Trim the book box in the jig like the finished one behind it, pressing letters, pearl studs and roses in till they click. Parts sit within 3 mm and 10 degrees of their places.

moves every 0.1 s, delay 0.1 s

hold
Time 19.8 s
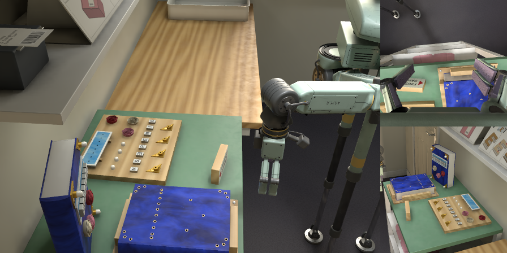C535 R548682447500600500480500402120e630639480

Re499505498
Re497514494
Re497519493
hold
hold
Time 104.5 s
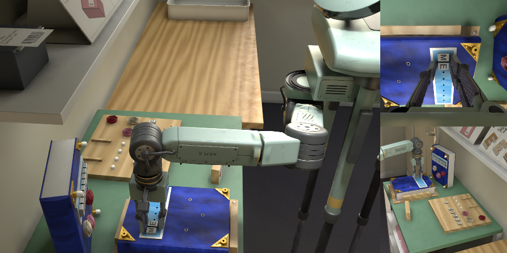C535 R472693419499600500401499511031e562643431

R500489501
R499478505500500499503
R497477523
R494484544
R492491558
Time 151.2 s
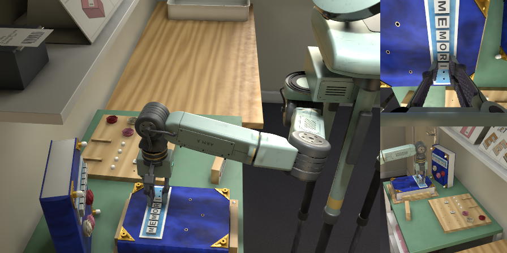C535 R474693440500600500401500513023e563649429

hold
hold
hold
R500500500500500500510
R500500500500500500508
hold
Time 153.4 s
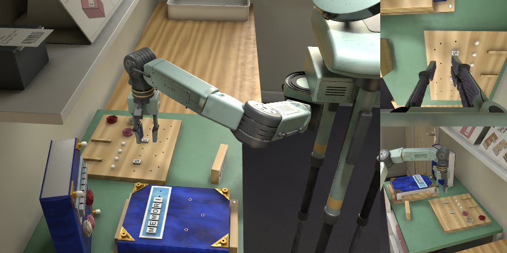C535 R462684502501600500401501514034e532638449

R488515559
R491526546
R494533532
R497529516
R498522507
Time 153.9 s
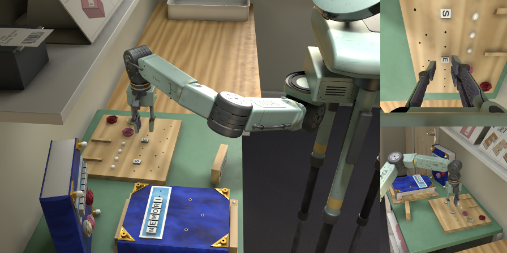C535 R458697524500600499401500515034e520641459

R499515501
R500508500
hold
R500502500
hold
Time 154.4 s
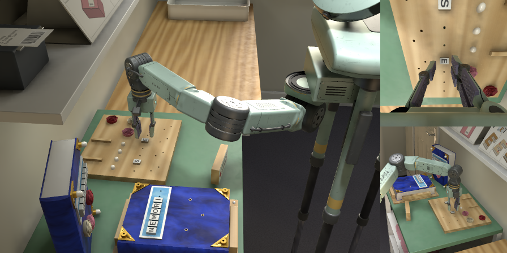C535 R458700524500600500401500515034e520643458

hold
hold
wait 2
R499506499
R498512499
R499514500
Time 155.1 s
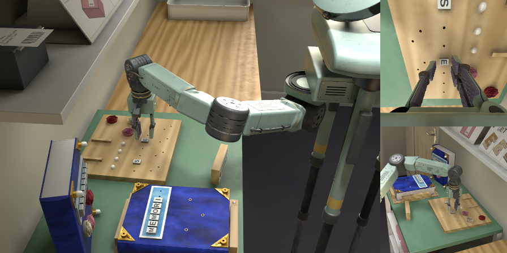C535 R457703524500600500401500515034e519644458

R500510500
R500505500
R500503500
hold
hold
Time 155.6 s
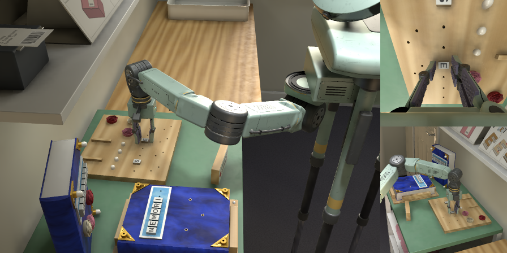C535 R458706524500600500401500515034e519645458

R500500500500500500466
hold
hold
hold
hold
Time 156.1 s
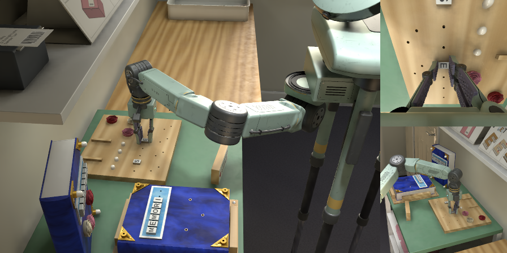C535 R458706524500600500401500515024e519645458

hold
hold
hold
hold
hold
R500489500
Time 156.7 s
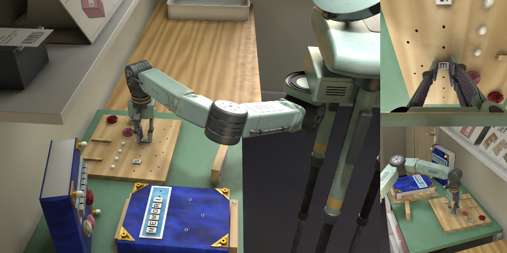C535 R458706524500600500401500515023e519645458

R500476499
R501460496e505486502
R503452490
R506452474
R509460457
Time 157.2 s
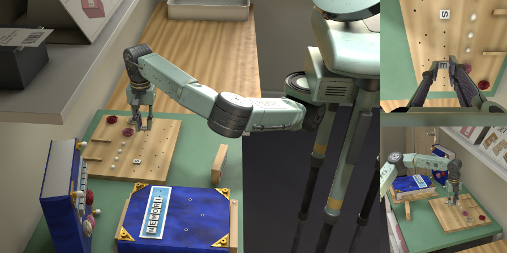C535 R459687519500600500401500515023e523638457

R512475444
R514489438
R514498437500501499500
R514500436e534510472
R514500437e532511476
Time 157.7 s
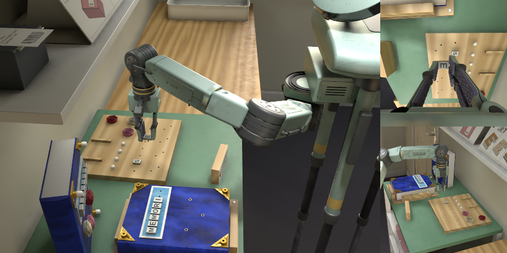C535 R465680487500600501401500515023e542638442

R515501435
R515502435
R514503438
R512506444
R510510454
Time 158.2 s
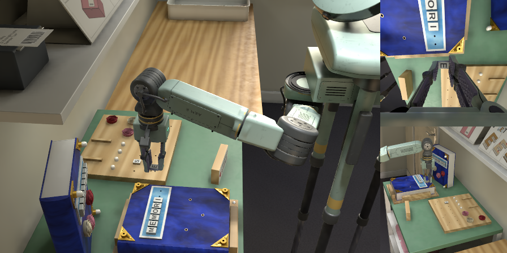C535 R473681455500600501401500515023e557643433

R507513468499501500500
R504514482
R502511492
R500507498
R500503500
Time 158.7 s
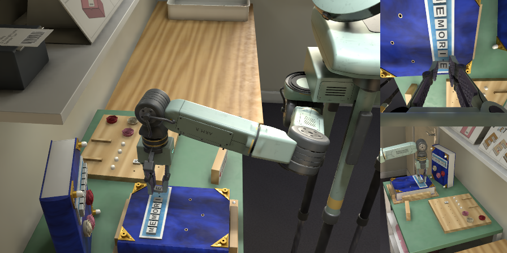C535 R475687445500600500401500516023e562646430

R500502500
hold
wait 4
R500501501
R500503501
R501505500
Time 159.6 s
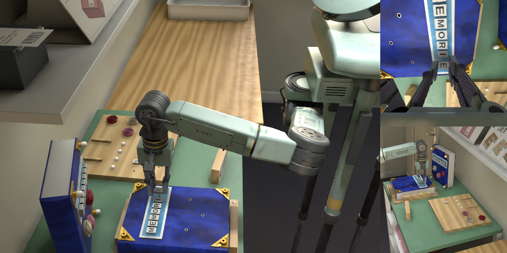C535 R475688445500600500401500516023e562647430

R501506500
R500506500
R500505500
R500505500500498500500
R500505500500495500500
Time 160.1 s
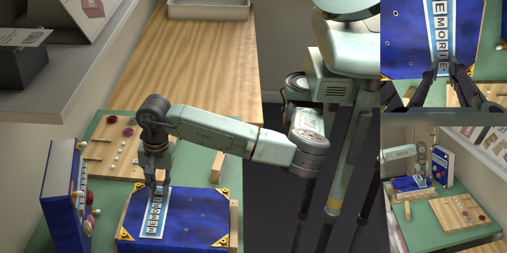C535 R475691445500600500401500516023e562648429

R500506501501495500500
hold
R500500500500501500500
hold
hold
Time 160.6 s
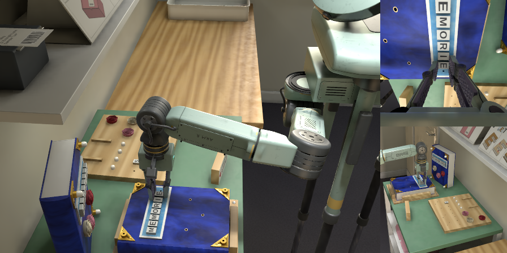C535 R475692445500600500401500512023e562648429

hold
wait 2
R500505501500501500500
R500509501
R500513501
R500515501501500499500
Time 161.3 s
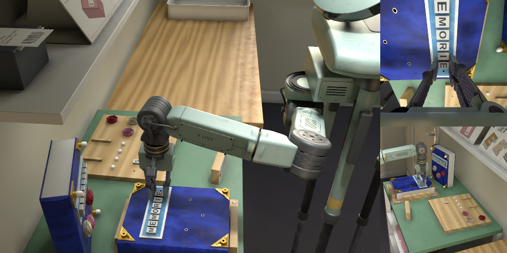C535 R475692445499600499401499513023e563648429

R500515501
R500512501
R500505501
R500499501
R500498501
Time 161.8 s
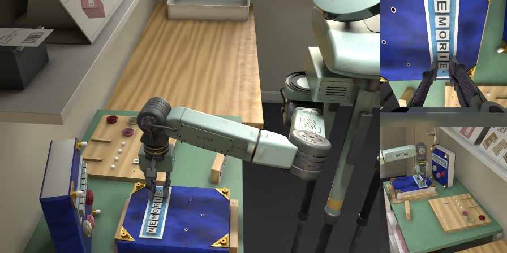C535 R475693445499600500401499513023e563648429

R500497501
hold
hold
R500500500500500500500
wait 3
R500500500500500500510
R500500500500500500508
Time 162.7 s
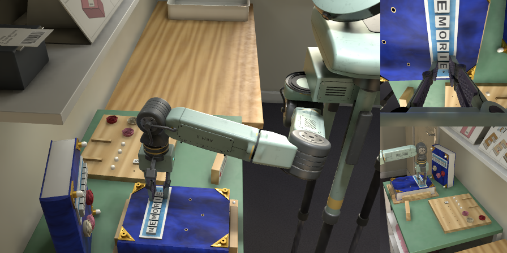C535 R475693445499600500401499513023e563648429

hold
hold
hold
hold
R500488502500500499500
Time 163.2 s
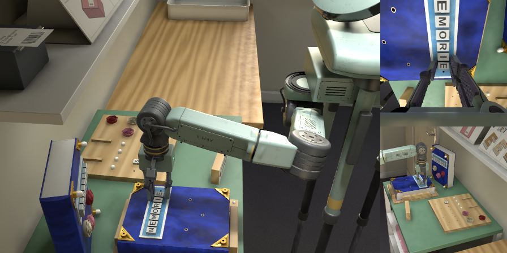C535 R475693445499600500401499513031e563648429

R498478506500500499503
R490477523
R483484540
R478491551
R478496553
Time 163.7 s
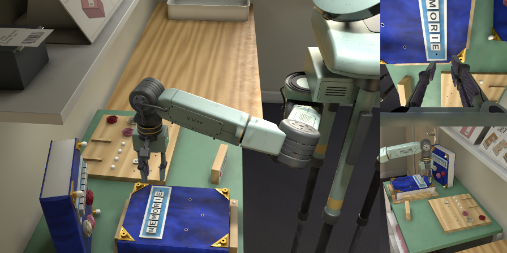C535 R468683462500600500401500513034e553642435

R477499554
R477502555501501500500
R477508554
R478515550
R483525540500500501500
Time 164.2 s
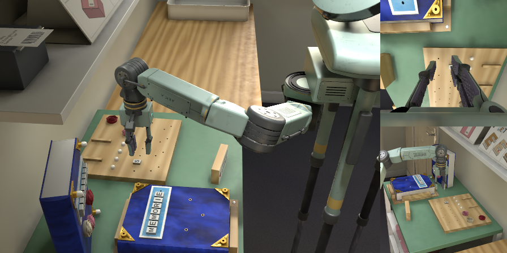C535 R457686488501600500401501514034e535640445

R488532529e481515508
R494530516e488517502
R497522506
R499514502
R500508501
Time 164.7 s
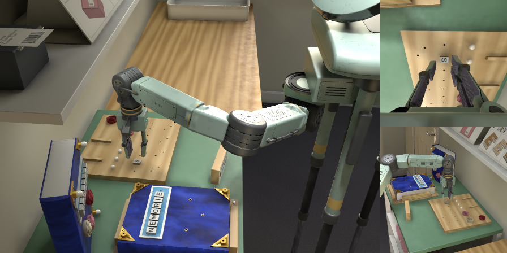C535 R454699496500600500401500514034e529647447

R500504500
hold
hold
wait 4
R500507499500501500500
R500514499
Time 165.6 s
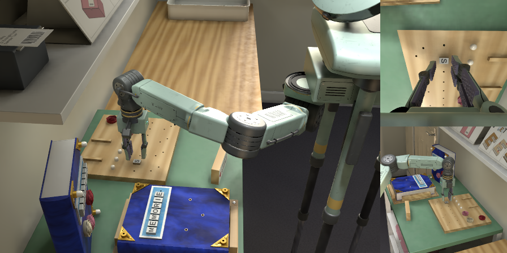C535 R454701496500600500401500514034e529648447

R500515499
R499511500
R500506500
R500503500
hold
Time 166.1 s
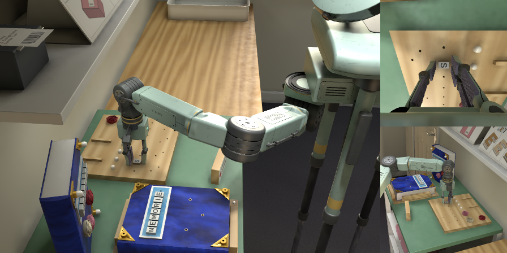C535 R454706496500600500401500515034e529650446

R500500500500500500466
hold
hold
hold
hold
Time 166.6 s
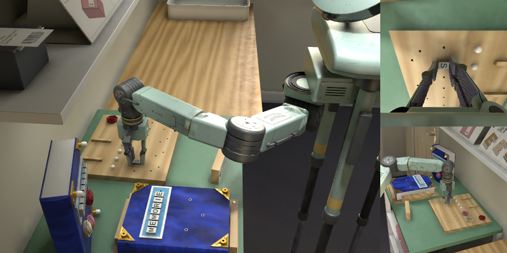C535 R454706496500600500401500515024e529650446

hold
hold
hold
hold
hold
R500489500
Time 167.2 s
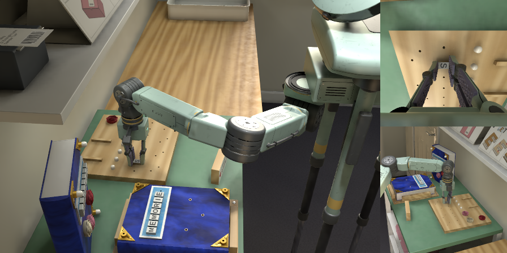C535 R454706496500600500401500515023e529650446

R500477499
R502461497
R504452491
R511453477
R518461463
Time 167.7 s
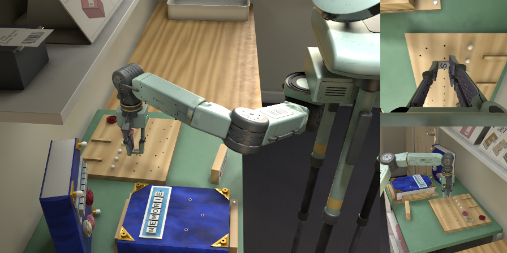C535 R456687491500600500401500515023e533641447

R523476452500501500500
R525489447
R527498444e537507477
R526502446
R524507450
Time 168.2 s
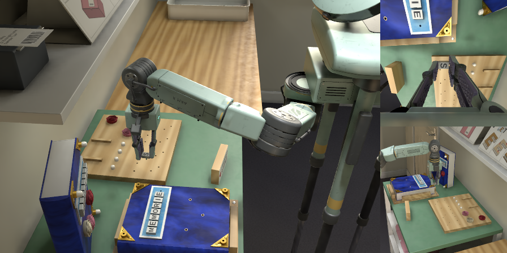C535 R467680467499600501401499516023e552641435

R520511458499501499500
R514513472
R508513484
R503511492
R501507498
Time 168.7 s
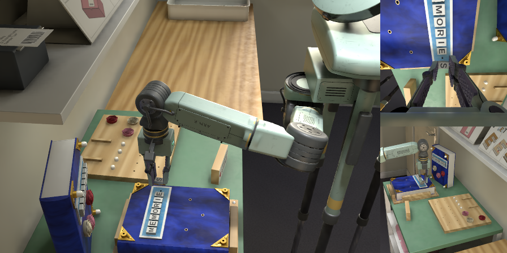C535 R475686450500600500401500517023e561645431

R500504500
hold
hold
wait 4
R500501499
R500503499
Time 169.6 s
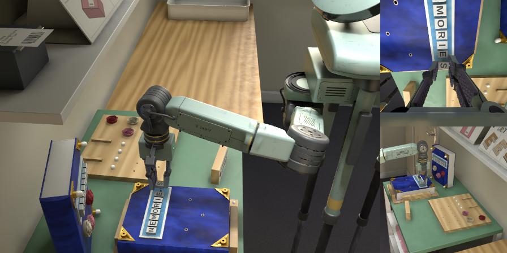C535 R475688450500600500401500517023e561645431

R500505500
R500506500
R501506500
R501506500
R500505500501498500500
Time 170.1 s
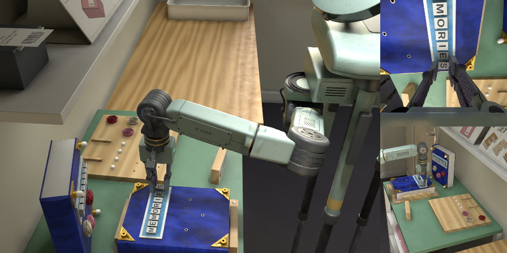C535 R476691450500600500401500516023e562647430

R500505500501495500500
R500504500500495500500
R500502500
R500500500500501500500
hold
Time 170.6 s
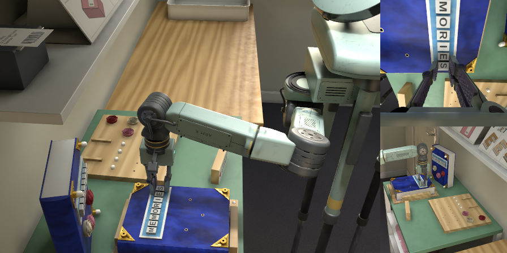C535 R475692450500600500401500512023e562647430

hold
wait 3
R500505500500501500500
R500509500
R500512500
R500515500
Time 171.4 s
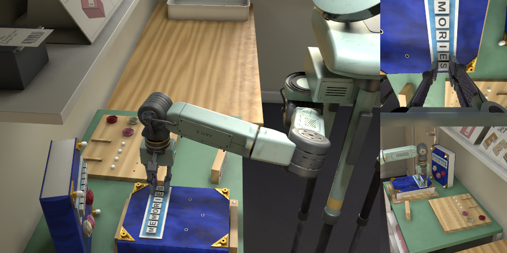C535 R476692450499600500401499513023e562648430

hold
R500512500
R500505500
R500499500
R500498500
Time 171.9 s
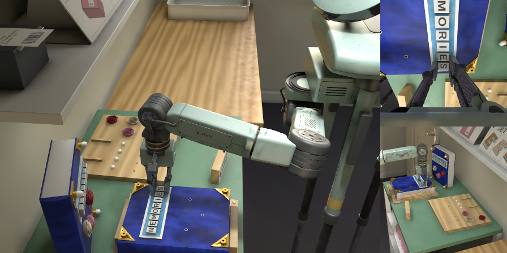C535 R476693450499600500401499513023e562648430

hold
hold
R500498500500500499510
R500498500500500499508
hold
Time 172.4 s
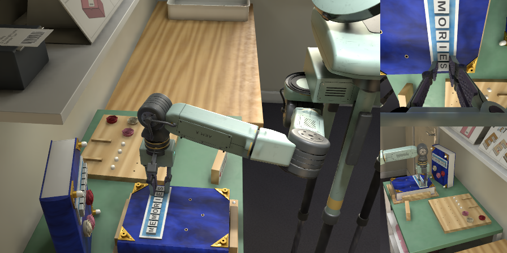C535 R475692450500600500401500513031e562647430

hold
hold
hold
R500490501
R497480505500500500495
R487478520
